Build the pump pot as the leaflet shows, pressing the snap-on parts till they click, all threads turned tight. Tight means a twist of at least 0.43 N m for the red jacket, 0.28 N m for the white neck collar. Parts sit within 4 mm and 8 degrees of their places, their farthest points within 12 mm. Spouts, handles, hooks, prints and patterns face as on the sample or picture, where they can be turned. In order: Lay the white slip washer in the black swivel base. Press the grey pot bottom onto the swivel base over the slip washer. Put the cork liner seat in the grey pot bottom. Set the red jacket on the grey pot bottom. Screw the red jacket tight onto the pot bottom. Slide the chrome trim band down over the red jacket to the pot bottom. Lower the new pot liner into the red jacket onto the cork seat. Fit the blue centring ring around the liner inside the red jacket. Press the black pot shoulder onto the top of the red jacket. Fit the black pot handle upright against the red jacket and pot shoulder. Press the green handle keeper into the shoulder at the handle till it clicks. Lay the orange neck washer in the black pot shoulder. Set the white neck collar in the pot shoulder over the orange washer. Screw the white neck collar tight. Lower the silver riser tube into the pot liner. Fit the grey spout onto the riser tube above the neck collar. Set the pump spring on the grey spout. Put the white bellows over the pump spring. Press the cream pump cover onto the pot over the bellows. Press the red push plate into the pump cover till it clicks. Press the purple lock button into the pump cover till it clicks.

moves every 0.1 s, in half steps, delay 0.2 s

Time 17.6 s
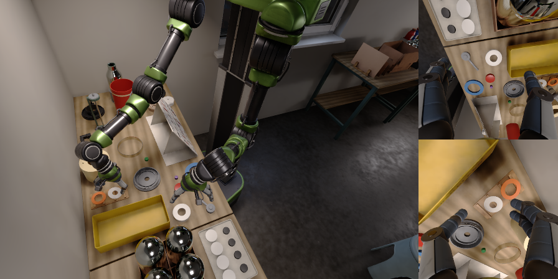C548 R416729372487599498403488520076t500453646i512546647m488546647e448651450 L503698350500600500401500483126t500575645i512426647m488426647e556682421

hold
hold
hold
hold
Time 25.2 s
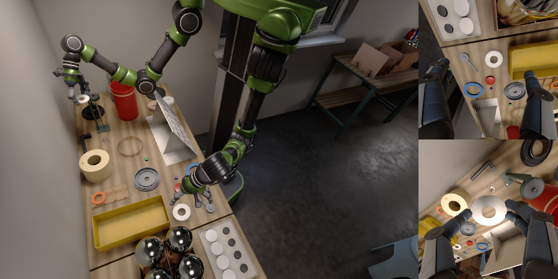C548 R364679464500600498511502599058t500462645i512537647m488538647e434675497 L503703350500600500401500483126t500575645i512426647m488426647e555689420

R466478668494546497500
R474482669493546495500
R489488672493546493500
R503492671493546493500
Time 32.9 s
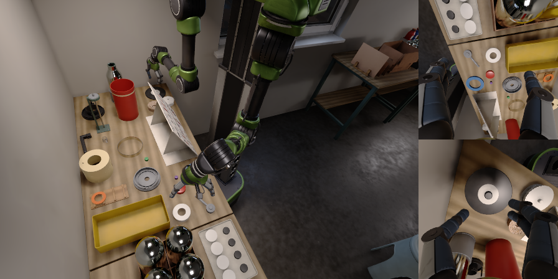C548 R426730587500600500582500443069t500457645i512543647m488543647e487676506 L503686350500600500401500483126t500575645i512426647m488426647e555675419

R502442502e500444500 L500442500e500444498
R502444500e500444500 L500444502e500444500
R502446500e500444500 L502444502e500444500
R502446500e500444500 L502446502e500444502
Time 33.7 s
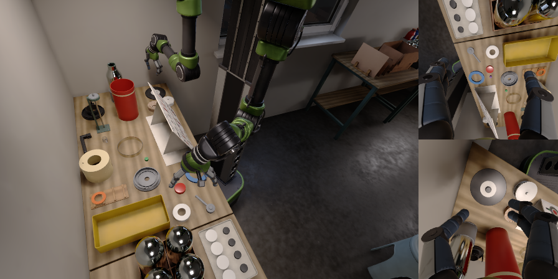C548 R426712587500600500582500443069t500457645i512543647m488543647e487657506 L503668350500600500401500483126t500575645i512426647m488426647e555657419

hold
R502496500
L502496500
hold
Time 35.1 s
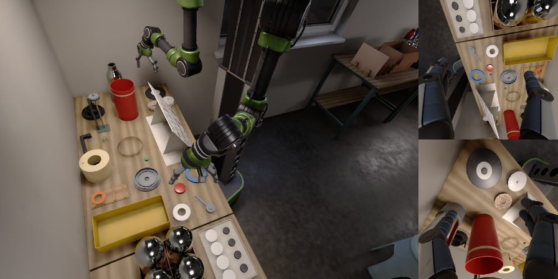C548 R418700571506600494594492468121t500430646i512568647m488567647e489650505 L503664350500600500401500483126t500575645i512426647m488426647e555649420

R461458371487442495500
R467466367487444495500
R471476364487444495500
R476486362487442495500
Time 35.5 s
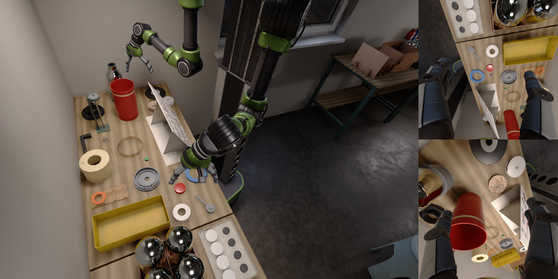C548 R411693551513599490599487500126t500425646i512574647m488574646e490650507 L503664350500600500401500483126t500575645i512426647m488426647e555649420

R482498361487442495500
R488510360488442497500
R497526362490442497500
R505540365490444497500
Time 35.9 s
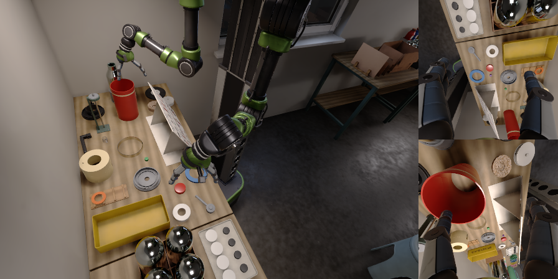C548 R407690531519598490595485529126t500424646i512574647m488574646e490650508 L503664350500600500401500483126t500575645i512426647m488426647e555649420

R513550368492444497500
R517558370492446497500
R524560371492446499500
R530562372492448501500
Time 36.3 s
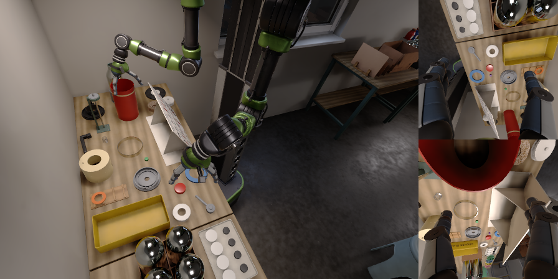C548 R406695506525597493577485562126t500424646i512574647m488574646e491650510 L503664350500600500401500483126t500575645i512426647m488426647e555649420

R534562374490448503500
R538562376490450505500
R540562377490450505500
R544562377490450505500
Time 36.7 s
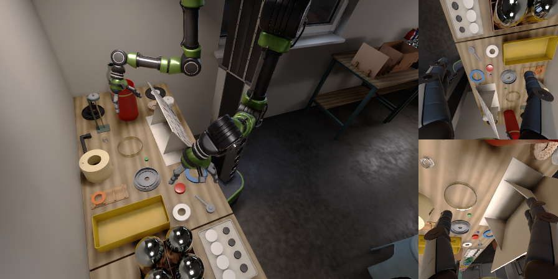C548 R410704487527596497558486580126t500424646i512574647m488574646e491650512 L503664350500600500401500483126t500575645i512426647m488426647e555649420

R546560379491450507500
R548560379491450507500
R548558379491450509500
R550558377491452509500
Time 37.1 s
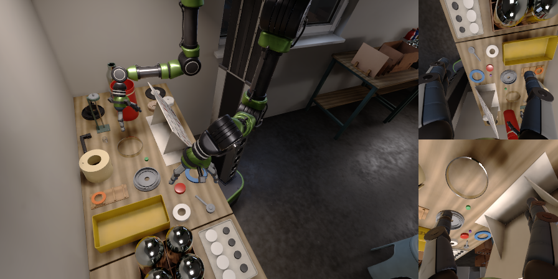C548 R417715465525597501529491595126t500424646i512574647m488574646e488650513 L503664350500600500401500483126t500575645i512426647m488426647e555649420

R554556378491452509500
R554554378491452509500
R557552380491452511500
R559552380491452511500
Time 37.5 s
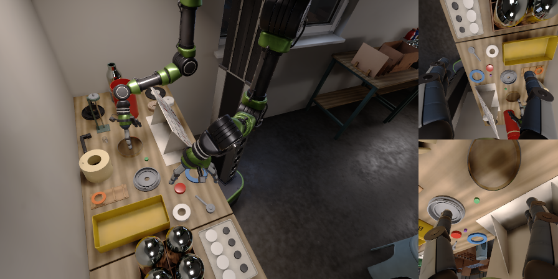C548 R425725445519598504502496600126t500424646i512574647m488574646e483650510 L503664350500600500401500483126t500575645i512426647m488426647e555649420

R561552380491452513500
R563550381489452513500
R562548389489454515500
R557544404491456513500
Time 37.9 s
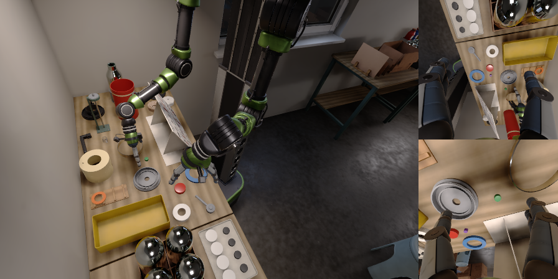C548 R434734425512599504474499597126t500424646i512574647m488574646e476649501 L503664350500600500401500483126t500575645i512426647m488426647e555649420

R547542425493462513500
R535536446493470511500
R521524470495482509500
R511512487
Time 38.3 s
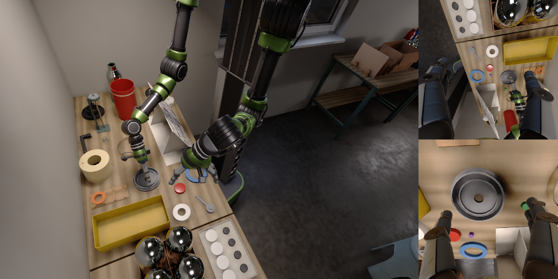C548 R443742408503600502451500587126t500424646i512574647m488574646e471647489 L503664350500600500401500483126t500575645i512426647m488426647e555649420

L500498504
hold
hold
hold
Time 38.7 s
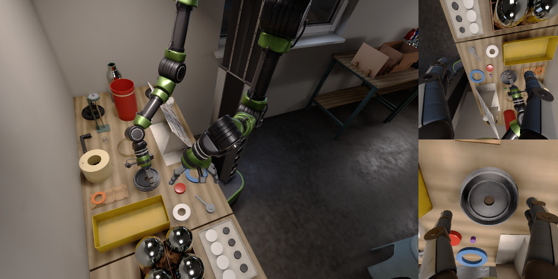C548 R445745404500600500444500583126t500424646i512574647m488574646e470646485 L503664350500600500401500483126t500575645i512426647m488426647e555649420

Rt500499499i500502499m500502500
Rt500491495i500509495m500509496
Rt500481489i500519489m500519490
Rt500476484i500525484m500524484
Rt500480485i500521485m500521485
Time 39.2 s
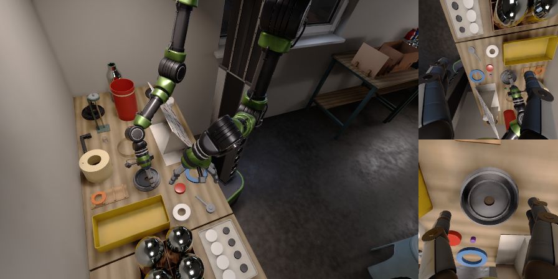C548 R445745404500600500444500583126t500420643i512578645m488579645e470646485 L503664350500600500401500483126t500575645i512426647m488426647e555649420

Ri500513490
hold
hold
hold
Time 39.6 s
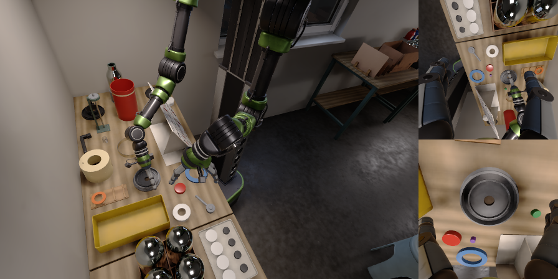C548 R445745404500600500444500583126t500398628i512601630m488601630e470646485 L503664350500600500401500483126t500575645i512426647m488426647e555649420

R500506502t500509507i500490506m500491506
R498512502t500513509i500487508m500487508
R498518502t500512509i500487509
R498520500t500510507i500488508m500489507
R500522500t500507505i500494504
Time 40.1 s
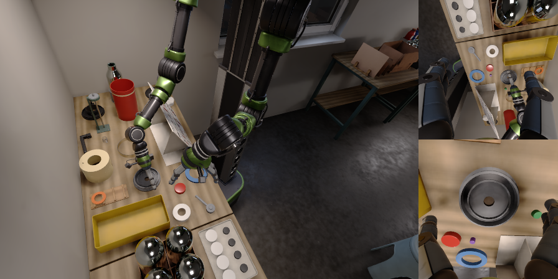C548 R445746404500600500444500583126t500406633i512593635m488593635e470645484 L503664350500600500401500483126t500575645i512426647m488426647e555649420

R500520502t500507505i500493504m500494504
R500522504t500507504i500494503m500495503
R500520502i500495503m500495503
R500520500i500500501m500499501
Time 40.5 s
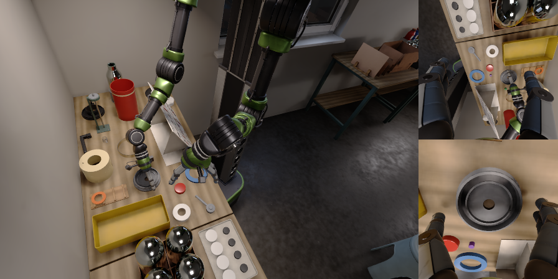C548 R445750404500600500444500583126t500414639i512585640m488586640e468644481 L503664350500600500401500483126t500575645i512426647m488426647e555649420

R500520502t500505502i500499500m500498501
R502514502t500499500i500501500m500501500
Rt500503501i500497501m500497501
Rt500502501
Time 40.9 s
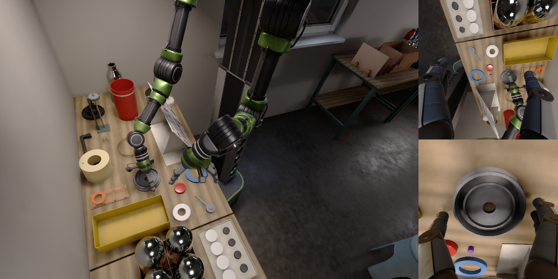C548 R445754404500600500444500583126t500420642i512581642m488582642e466642478 L503664350500600500401500483126t500575645i512426647m488426647e555649420

R500498502t500501500i500499500m500498500
Rt500502501i500498501m500498501
Rt500497499i500501500m500500501
Rt500502502i500498502
Rt500508503i500498502m500498502
Rt500504503i500496503m500496503
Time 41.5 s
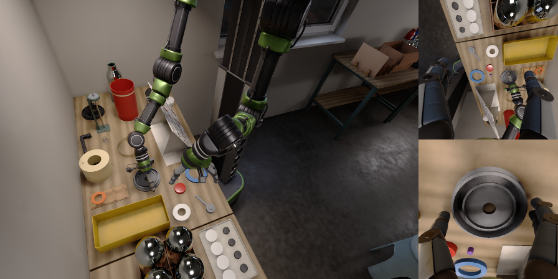C548 R445754404500600500444500583126t500421643i512579643m488580643e466642477 L503664350500600500401500483126t500575645i512426647m488426647e555649420

Rt500504501i500494502m500495503
Rt500505500i500493502m500494502
Rt500505500i500494501m500493501
Rt500505500i500494501m500494501
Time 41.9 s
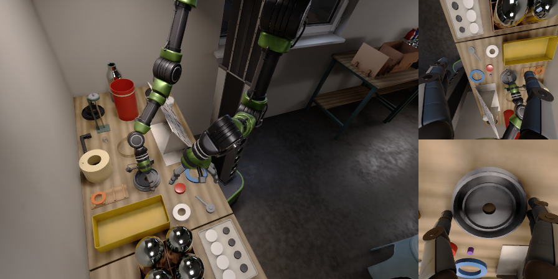C548 R445754404500600500444500583126t500425646i512576646m488577645e466642476 L503664350500600500401500483126t500575645i512426647m488426647e555649420

Rt500505500i500495500m500495500
Rt500499500i500501500m500495500
Rt500508502i500495502m500494502
Rt500525505i500481505m500482505
Rt500543502i500468504m500470505
R500484502500498498500t500546501i500464504m500465504
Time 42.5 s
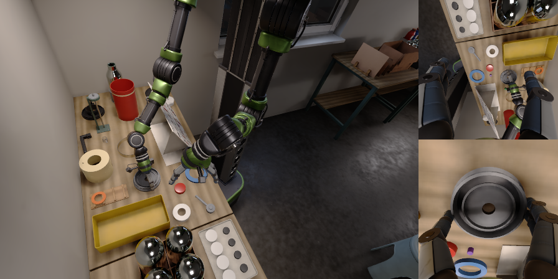C548 R445754404500600500444500583121t500431646i512570647m488569646e466642476 L503664350500600500401500483126t500575645i512426647m488426647e555649420

R498456504t500545500m500463504
R486430517500494498500i500463504
R466414542500488500500
R446412566502484500500t500543500
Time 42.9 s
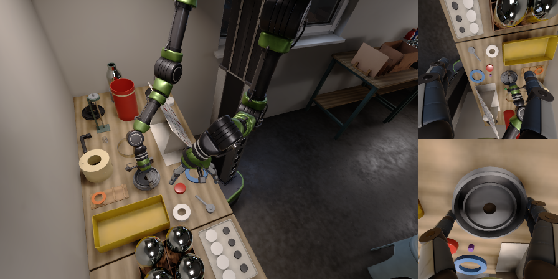C548 R445751404501600500443500582117t500435646i512569647m488569647e467643478 L503664350500600500401500483126t500575645i512426647m488426647e555649420

R432414585502482500500
R423418596502482502500
R422422602502482504500
R422424606503482506500
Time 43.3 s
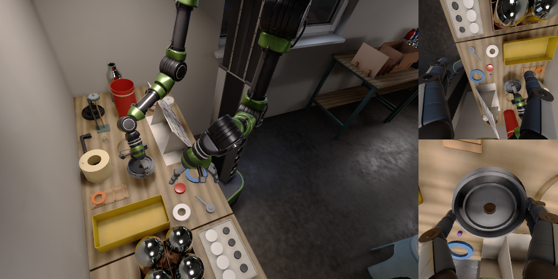C548 R436737414501600500436500577117t500435646i512569647m488569647e471647491 L503664350500600500401500483126t500575645i512426647m488426647e555649420

R426424608503484506500
R429424611503484508500
R429424611503484510500
R431424611503484512500
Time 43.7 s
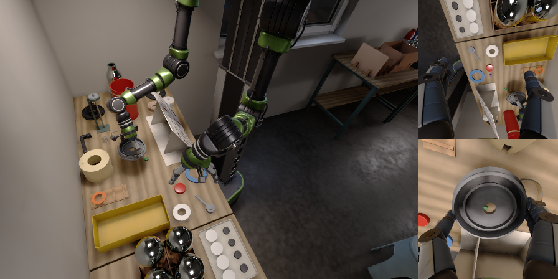C548 R423724431498600501429498571117t500435646i512569647m488569647e473649500 L503664350500600500401500483126t500575645i512426647m488426647e555649420

R431424611504484516500
R432422609504484520500
R432422611504484524500
R434424611507484527500
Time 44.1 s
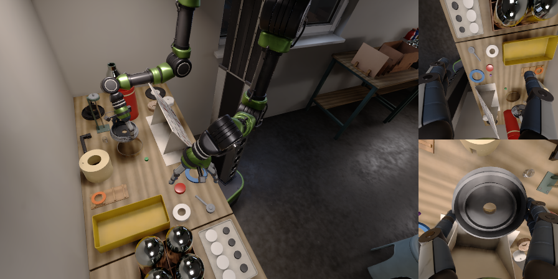C548 R412712449491600501424492564117t500435646i512569647m488569647e476650506 L503664350500600500401500483126t500575645i512426647m488426647e555649420

R434424611507484533500
R437428613510484539500
R437428615510482543500
R441432620512480545500
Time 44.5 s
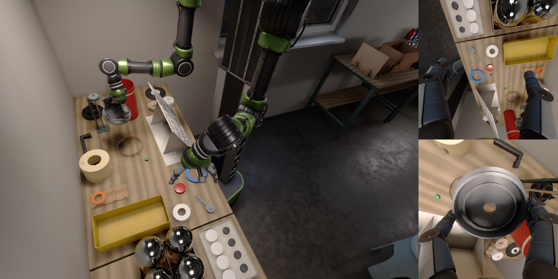C548 R400699467475597502421478557117t500435646i512569647m488569647e479650509 L503664350500600500401500483126t500575645i512426647m488426647e555649420

R450436625516476543500
R459444631520472540500
R469452638524466536500
R482462642529462527500
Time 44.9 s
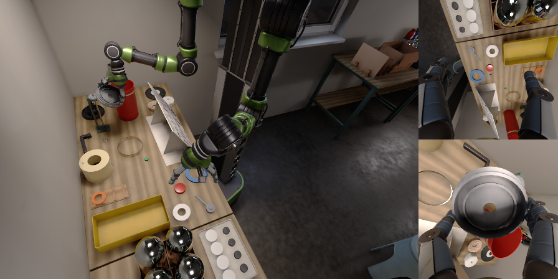C548 R391688487452588504423456545117t500435646i512569647m488569647e485650511 L503664350500600500401500483126t500575645i512426647m488426647e555649420

R494472647532460521500
R507484650533458513500
R517492651535458505500
R525498650534458497500
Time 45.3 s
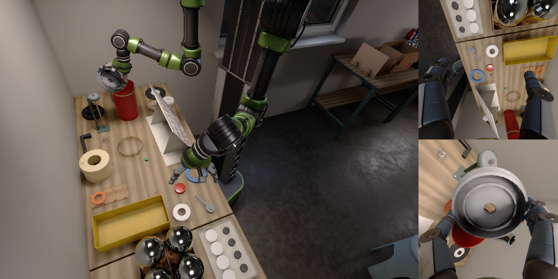C548 R387682510438578504424439521117t500435646i512569647m488569647e491650511 L503664350500600500401500483126t500575645i512426647m488426647e555649420

R531504648533458489500
R536514645530460481500
R542526643526464475500
R546540638519468468500
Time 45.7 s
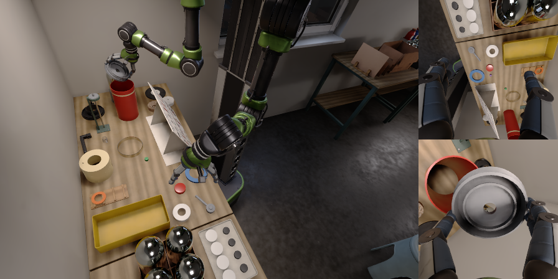C548 R391682534439579504421439491117t500435646i512569647m488569647e492650509 L503664350500600500401500483126t500575645i512426647m488426647e555649420

R551556630512472461500
R553576615508478455500
R554592601505484453500
R555606587504488455500
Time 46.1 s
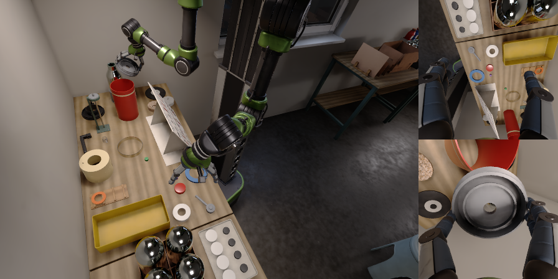C548 R399689556453588502415456471117t500435646i512569647m488569647e486650510 L503664350500600500401500483126t500575645i512426647m488426647e555649420

R554614577502490458500
R555620569500492462500
R557622565501492466500
R556624561499494472500
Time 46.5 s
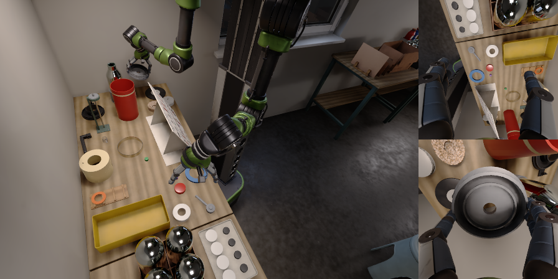C548 R408706570476597501409478464117t500435646i512569647m488569647e478650515 L503664350500600500401500483126t500575645i512426647m488426647e555649420

R556626559500494476500
R556624555500494480500
R553618547500492484500
R546602538501492488500
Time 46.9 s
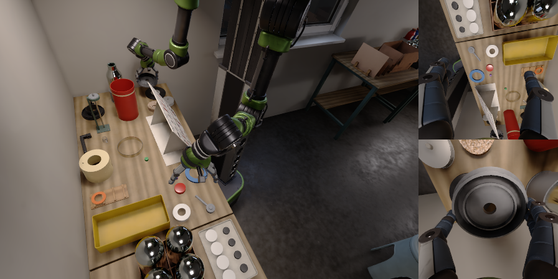C548 R416724579491600500408491462117t500435646i512569647m488569647e471649521 L503664350500600500401500483126t500575645i512426647m488426647e555649420

R535584527501494492500
R524558516502496496500
R515532507502498498500
hold
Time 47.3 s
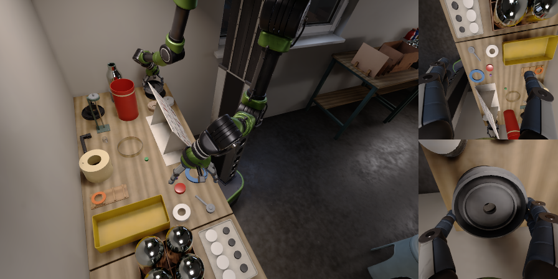C548 R425744587500600499409499458117t500435646i512569647m488569647e465647528 L503664350500600500401500483126t500575645i512426647m488426647e555649420

hold
hold
hold
hold
hold
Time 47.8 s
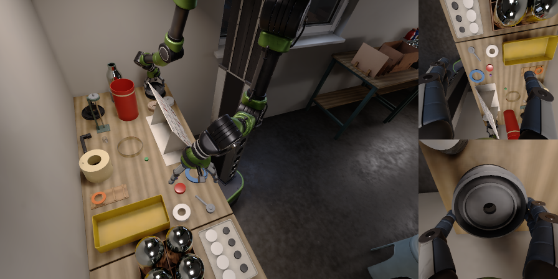C548 R426747587500600500410500457117t500435646i512569647m488569647e464646530 L503664350500600500401500483126t500575645i512426647m488426647e555649420

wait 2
R504500500
R506504501
R508508501
R506510501
R504512502
R502512502
